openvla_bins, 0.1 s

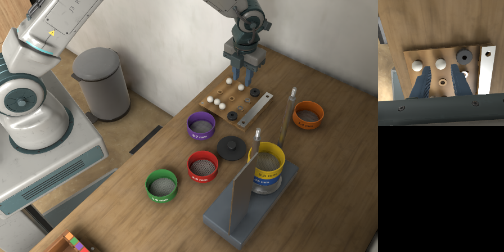R 159 -142 1063, 5 61 79, 76 48 -43, 32. Base. Camera 822, -5 -61 -79

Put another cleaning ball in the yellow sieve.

128 131 132 128 128 128 74 128 128 128
